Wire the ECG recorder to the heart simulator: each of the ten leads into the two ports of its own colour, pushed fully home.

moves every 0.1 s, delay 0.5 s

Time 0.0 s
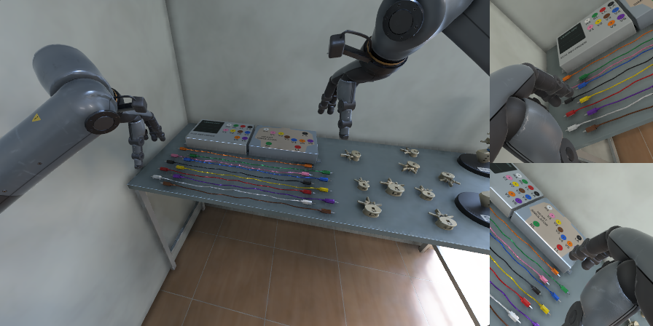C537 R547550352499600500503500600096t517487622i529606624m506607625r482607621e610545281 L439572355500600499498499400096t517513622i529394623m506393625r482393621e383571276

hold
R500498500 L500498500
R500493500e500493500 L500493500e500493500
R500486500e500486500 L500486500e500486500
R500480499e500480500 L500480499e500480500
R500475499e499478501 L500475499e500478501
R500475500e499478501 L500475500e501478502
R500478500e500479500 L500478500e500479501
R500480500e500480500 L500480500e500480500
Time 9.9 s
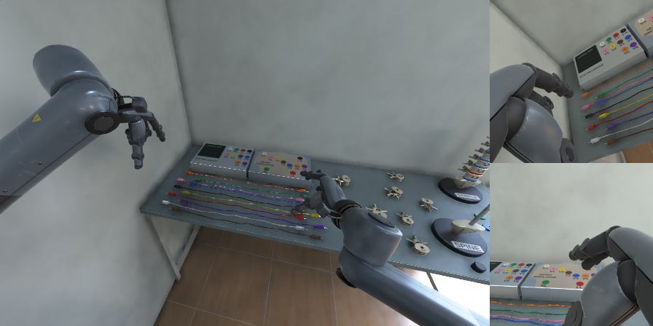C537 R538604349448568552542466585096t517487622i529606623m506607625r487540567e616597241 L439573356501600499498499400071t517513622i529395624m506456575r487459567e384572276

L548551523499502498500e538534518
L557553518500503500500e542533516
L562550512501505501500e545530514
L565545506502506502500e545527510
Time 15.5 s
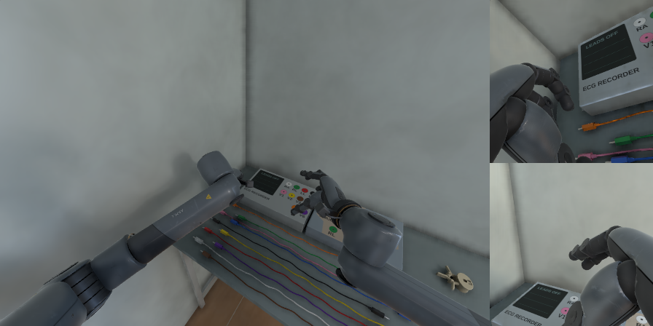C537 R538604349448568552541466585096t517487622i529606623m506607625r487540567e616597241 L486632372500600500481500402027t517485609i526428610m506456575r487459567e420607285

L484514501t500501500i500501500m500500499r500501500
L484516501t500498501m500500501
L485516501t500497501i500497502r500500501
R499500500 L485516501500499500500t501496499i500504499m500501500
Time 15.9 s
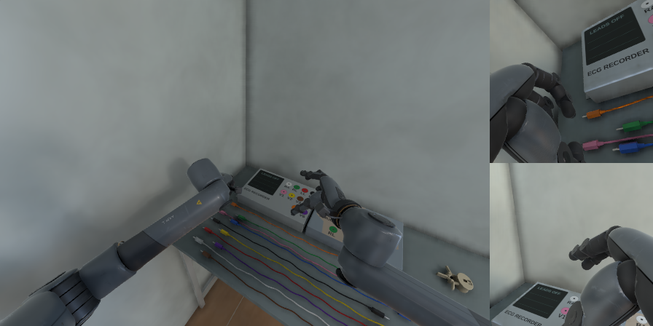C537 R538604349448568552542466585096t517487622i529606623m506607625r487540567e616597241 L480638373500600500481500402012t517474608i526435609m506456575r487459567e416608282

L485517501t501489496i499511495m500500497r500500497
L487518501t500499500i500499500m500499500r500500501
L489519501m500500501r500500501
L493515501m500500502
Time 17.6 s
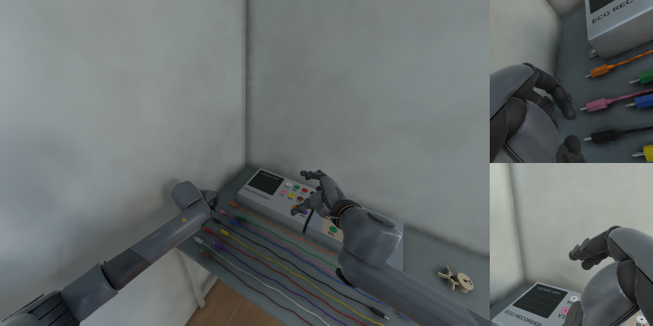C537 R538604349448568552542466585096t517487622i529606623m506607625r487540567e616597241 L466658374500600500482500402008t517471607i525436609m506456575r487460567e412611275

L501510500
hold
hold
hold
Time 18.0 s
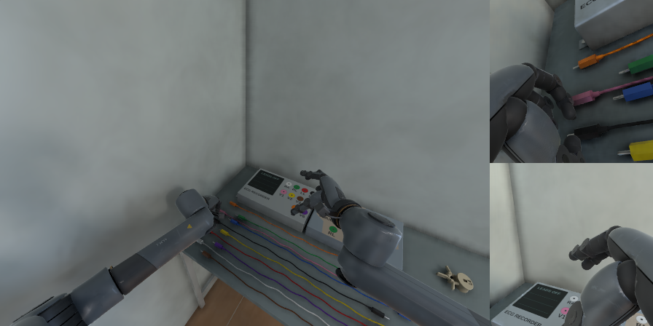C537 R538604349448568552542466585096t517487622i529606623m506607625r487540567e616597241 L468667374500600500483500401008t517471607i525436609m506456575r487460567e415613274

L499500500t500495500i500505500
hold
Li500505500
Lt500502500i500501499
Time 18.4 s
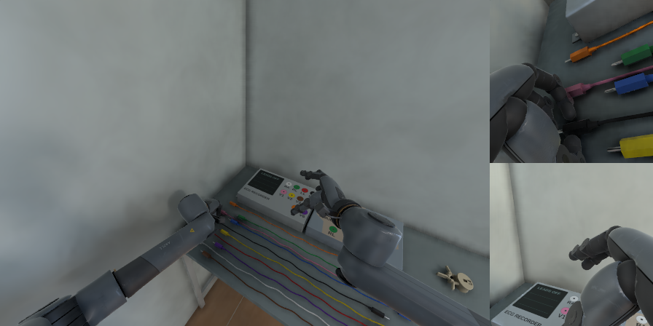C537 R538604349448568552541466585096t517487622i529606623m506607625r487540567e616597241 L468670374500600500483500401008t517471607i525436609m506456575r487460567e416614274

Lt501498498i500505497m500500498r500500499
Lt501492496i499508495m500500497r500500497
Lt501489495i499510495m500500497
Lm500500497r500500497
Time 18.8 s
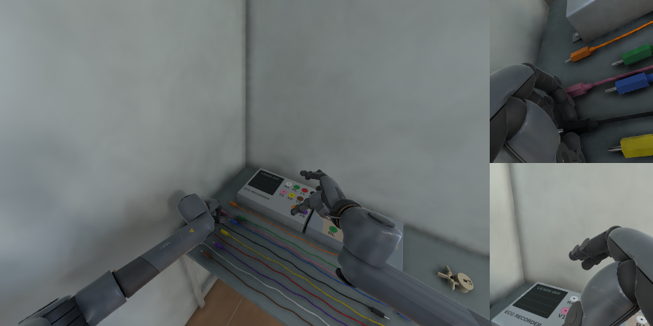C537 R538604349448568552541466585096t517487622i529606623m506607625r487540567e616597241 L468670374500600500483500401003t517467608i525440610m506456575r487460567e416614274

Lt502489496i499510495m500500497r500500497
Lm500500497r500500497
Li499511494m500500497r500500497
Lt503489495m500500497r500500497
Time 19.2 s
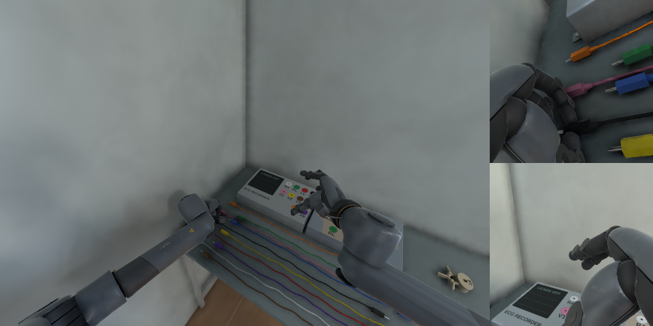C537 R538604349448568552541466585096t517487622i529606623m506607625r487540567e616597241 L468670374500600500483500401000t517466606i525443608m506456572r487460564e416614274

hold
Lm500500497r500499498
Rt500503501i500498501m500497500 L500499500
R498501501t500508502i499492501m500492500 L502489499
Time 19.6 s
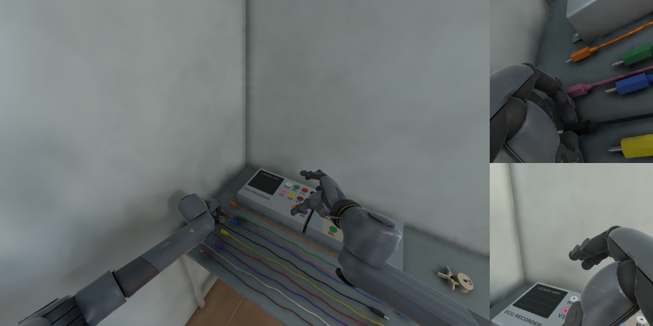C537 R538604349448568552541466585096t517487622i529606623m506607625r487540567e616597241 L468670374500600500483500401000t517466607i525443609m506456568r487460560e415614274

R497503502t500512502i499489501m500488500 L506477499m500499498r500499499
R495505502t500510501i499488500m500488500 L514467498498501497500
R494506503t500511500i499489500m500488500 L522462496495502494500
R493506504t500509500i499488500m500488500 L527465496491502491500
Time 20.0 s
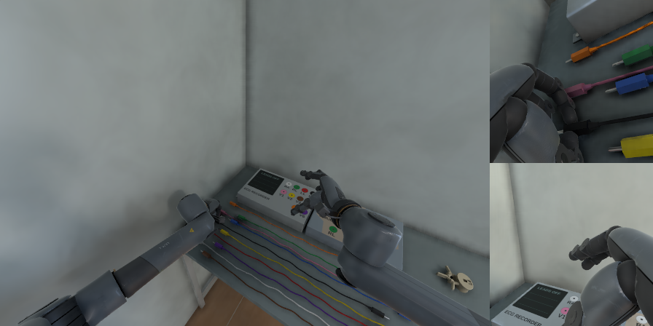C537 R538604349448568552541466585096t517488622i529606624m506606625r487540567e616597241 L468670374500600500483500401000t517466607i525443609m506456565r487459558e415614274

R493506504t500510500i499488500m500488500 L528472496489503489500
R493507504t500510500i499489500m500488500 L526478497488503488500
R494507504500499500500t500509500i499488500m500488500 L523482497488503488500
R493506504t500509500i499488500m500488500 L523484497488503487500
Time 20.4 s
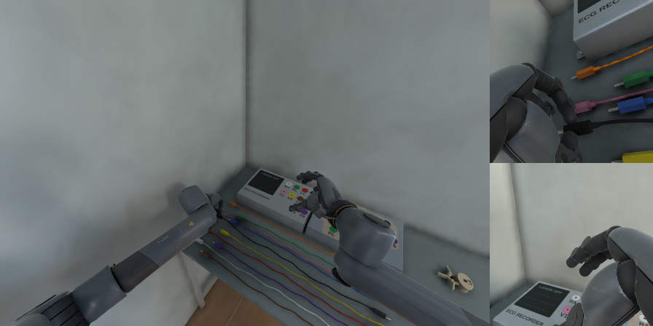C537 R536606351448568552542466585070t517503624i527589625m506590625r487540567e614600243 L475655373506600495481496402000t517466607i525443609m506455563r487458557e415612277

R494506504t500509500i499494500m500495500 L522486497488503487500e510493512
R494507504t500510500i500495500m500495500 L523488497488503487500e511493512
R493507504t500502499m500497499 L524487497488503487500
R494507504t501512497i499491498m500490498r500500498 L526488496488503487500
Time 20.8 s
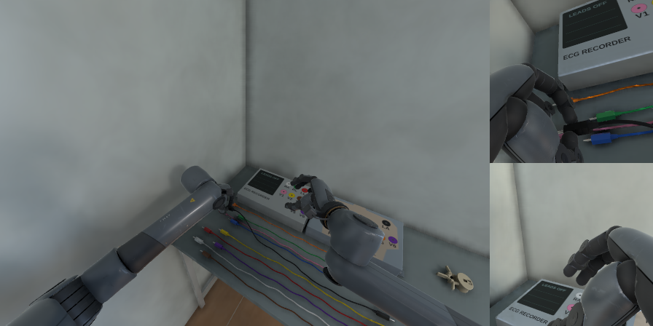C537 R533609352448568552541466585043t517514624i526573625m506574625r487540567e611603245 L487646370523595477475483405000t517466607i525443609m506455563r487458557e420609283

R494507504t500504500i500499500m500498500r500500499 L528488496488503488500
R494507504t500510498i500496499m500497499 L533486495489503488500
R494506504t499497501i500503501m500503501r500500501 L537486493490503489500
R495505503t499498501 L532488494493502493500
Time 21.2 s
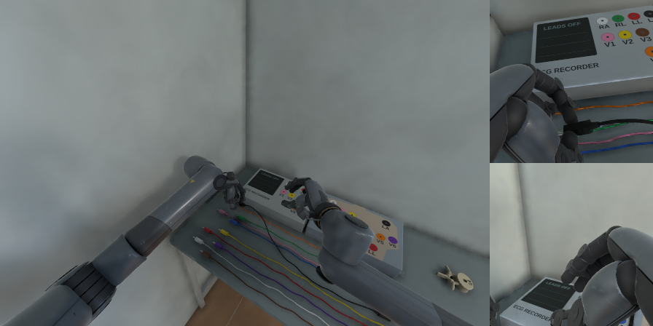C537 R530612354448568552541466585028t517523624i525567625m506568624r487540567e609605246 L496641369537585462468473409000t517466607i525443609m506455563r487458557e425607288

R497504502 L524491496
L512496498499500499500
Ri500501500
L499500500
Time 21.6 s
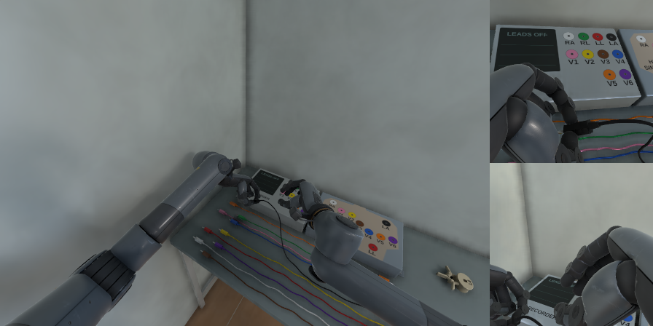C537 R527615356448568552541466585019t517529623i525564624m506565624r487540566e606608248 L513634366549568446457464417000t517466607i525443609m506455563r487458557e434605292

hold
hold
R496504503498501499500e498500507
R492509506497502499500e493502513
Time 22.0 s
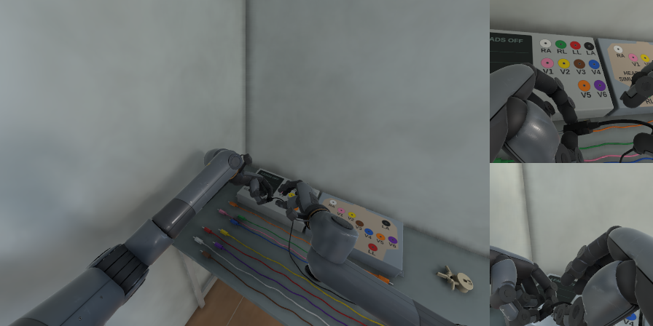C537 R527616357448568552541466585022t517527624i525566625m506566624r487540566e605609249 L517632365550566444456463418000t517466607i525443609m506455563r487458557e438604294

R489511508496503499500
R489513508496503498500
R489513508
R490513507t500504500i500496500m500497500
R493510505t500506500i499494500m500495500
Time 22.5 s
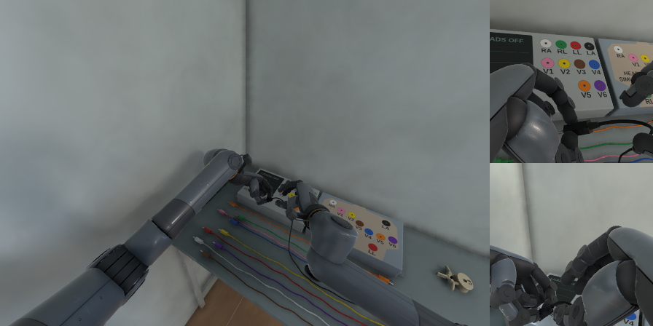C537 R526617357449569551541467585022t517527624i525566625m506566624r487540566e604609251 L517632365550566444457464418000t517466607i525443609m506455563r487458557e437604294

R496506503t500506500i499494500m500495500 L501500500
Rt500506500i499494500m500495500
Rt500505500m500495500
R500500500t501508497i500494498m500496498r500500499
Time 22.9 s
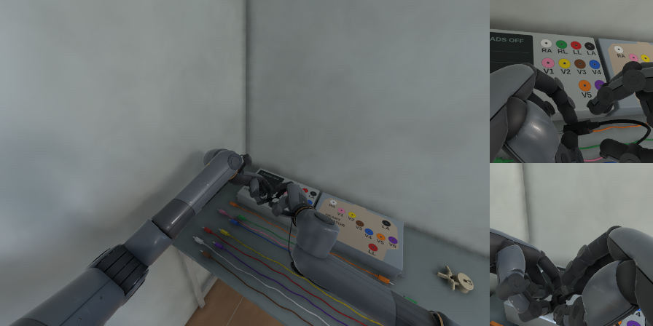C537 R521623361452572550543470585022t517527624i525566625m506566624r487540566e598612256 L517632365550566444457464418000t517466607i525443609m506455563r487458557e438604293

Rt502518493i499489496m500491496r500500497
Rt502519493i499489496m500491496
Rt503521492i499488496m500490496r500500497 L499499500
Rt504525490i499486495m500488495r500500497
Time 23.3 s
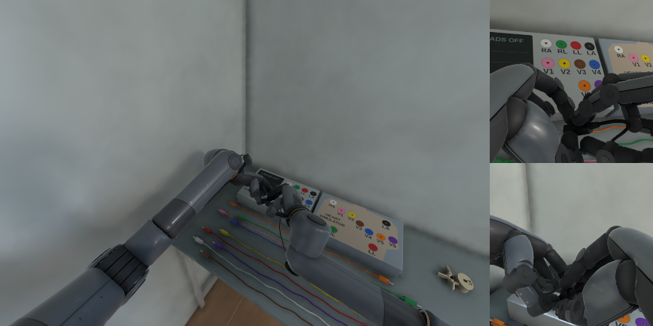C537 R520625362452572550543470585008t517535624i525559625m506560625r487540566e597613256 L517632365550566444457463418000t516466607i525443609m506455563r487458557e438604294

Rt503523491i499487495r500500497 Lt502491496i499509495
R501499499t503520492i499489495m500490495r500500497 L501499499t501497499i500503499
Rt503521491i499487495m500489495r500500497 L501498499t500501500i500499500
R501499499t505531485i499483493m500485492 Lt500502500
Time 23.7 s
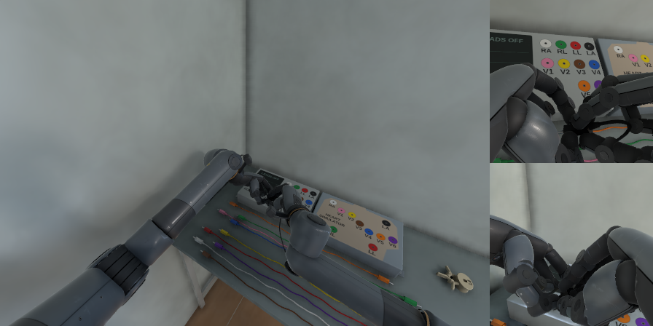C537 R520625362452572550543470585003t516538623i524557625m506558624r487540564e597613256 L517632365550566444457464418000t517466607i525443609m506455563r487458557e438604294

Rt505532484i499482493m500484492r500501498 Lt500502500i500498500
R500499500i499482492 L499500500t500503500i500497500
Rt505532484r500501499 L498499502t500506500i500494500m500500502r500501501
L495498505t501505501m500501506r500501505
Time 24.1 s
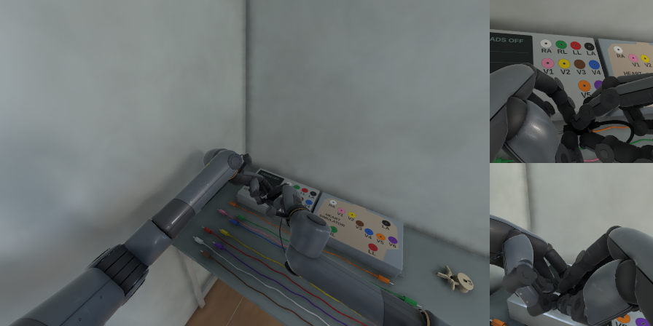C537 R520625362452572550543470585003t516538623i524557625m506558624r487540560e597613256 L517632365550566444457464418001t517466607i525443609m506455563r487458557e438604293

Ri498482492r500501499 L492497508m500500506r500501505
L490497509m500500506r500501506
L491496509i500499500m500500505r500501505
L495497506m500501505
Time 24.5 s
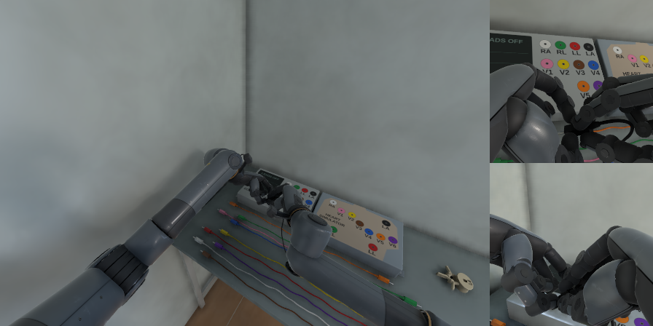C537 R520625362452572550543470585002t516539623i524556625m506558624r487541557e598613256 L517631365550566444457464418007t516470607i525439609m506455564r487458557e437604294

L498499502r500500502
hold
hold
R510496504499500499500 L491505500502499502500t500498499i500502499
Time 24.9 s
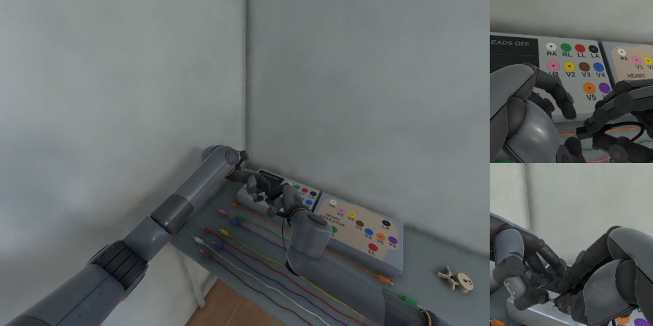C537 R520625362452572550543470585002t516539623i524556625m506558624r486542557e597613256 L514630368550566444457463418011t517473608i526435609m506455571r487460563e437601295

R522492509498500497500e515485505 L481510501505499505500t501494498i500506498m500500498r500500499
R532492517494500492500e519475514 L477513502508498508500t500498499i500502499m500499500r500500501
R536494524490501488500e517470523 L479512502511497511500t501494498i500505498m500500498r500500498
R533496525489501485500e511470527 L482511500512497513500t499502501i500498501m500500501r500500501
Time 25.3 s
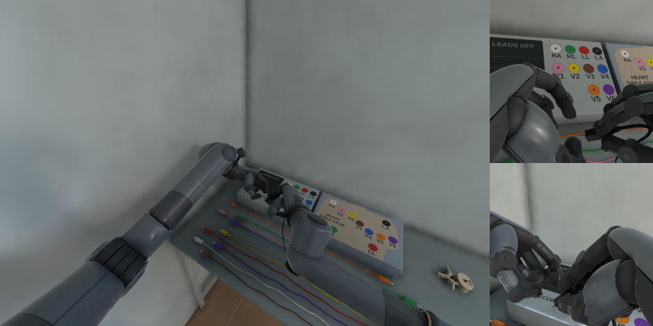C537 R520625362452572550543470585002t516539623i524556625m506558624r486542557e597613256 L513630369550566445457464417011t517473608i526435609m506456575r487460566e437601296

R529498524488501484500 L484510500512497513500
R527499522488501485500 L485509500512497513500
R526500521488501485500 L486509499512497513500m500500501
R526503522488501484500 L487510499513497513500
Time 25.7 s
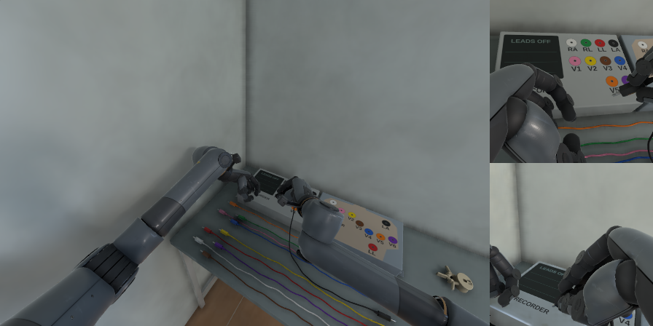C537 R532622368460581544541473587002t516539623i524556625m506558624r486542557e604604261 L504635370544577454463469413005t518469606i525439607m506456574r487460566e431604292

R527505524489501484500 L487511500513497513500
R530508528489500486500 L486512500512497513500
R534513530490500487500 L485513500512497513500
R536521530494501492500 L482519500512498512500
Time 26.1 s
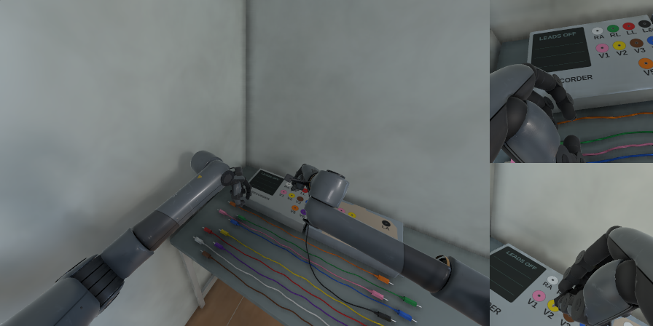C537 R545623378480594528536480591002t516539623i524556625m506558625r486542557e605593273 L497640371529591471472479406008t517471607i525437609m506456575r487460567e425606288

R533528526e492499509 L480524501510498511500
R523529516500500499500 L483526501506498507500
R512523508 L490522501
R503514502 L495512500
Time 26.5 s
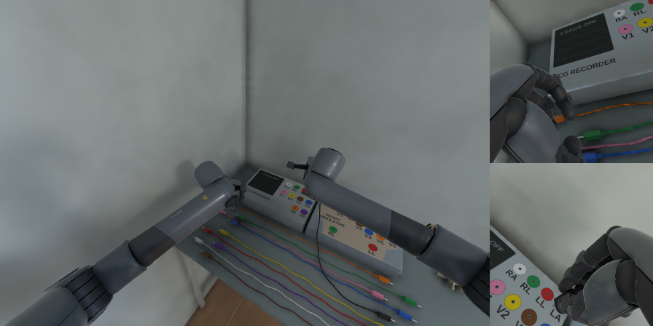C537 R561628390503599511533489594002t516539623i524556625m506558625r486542557e600587283 L489646371508599492480494402008t517471607i525437609m506456575r487460567e421609284

R499505500 L498504499
R499500500501500500500
hold
hold
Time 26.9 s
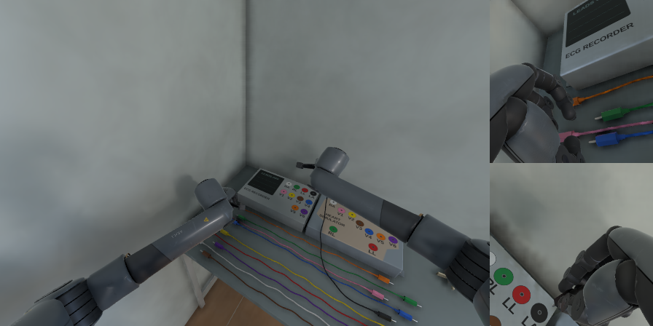C537 R569639397504599509533490594002t516539623i524556625m506558625r486542557e596587286 L482656372500600500482500402008t517471607i525437609m506456575r487460567e419611280

hold
R500505500500500502500 L502505501
R500510501501500504500 L505511501
R501511501 L506517501
R501509500500500501500 L505519501e506501500
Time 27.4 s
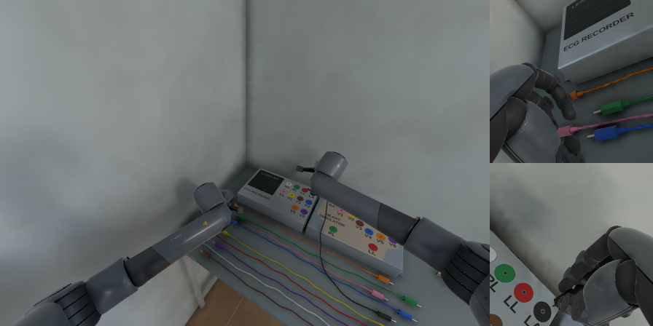C537 R569639397504599510533489594002t516539623i524556625m506558625r486542557e596588286 L482656372500600500482500402008t517471607i525437609m506456575r487460567e419612279

R500508499 L504520500e505501500
R499506500 L503519500
R499506500 L502516500
R500506500 L501510500t500497500i500502500
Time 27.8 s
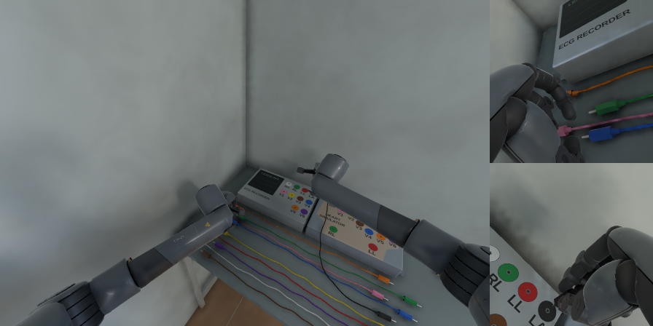C537 R569643397501599511534489594002t516539623i524556625m506558625r486542557e596590285 L484662372500600500482500402008t517471607i525437609m506456575r487460567e421613279

R501508500 L501505500t500495500i499505500
R501508500
R501510500 Lt500497500i499505500
R501512500 Lt500498500i500500501
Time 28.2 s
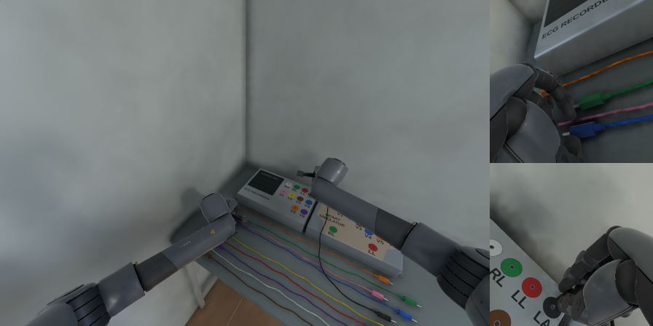C537 R569646397501599511533490594002t516539623i524556625m506558624r486542557e595591285 L485669373500600500482500402008t517471607i525437609m506456575r487460567e423614279

R501515500 L500502501t501498499i500504498m500500499r500500499
R502518500 Lt501498498i500505497m500500498r500500498
R502520500 Lt501498499m500500497r500500497
R502519500 Lt501497499m500500497
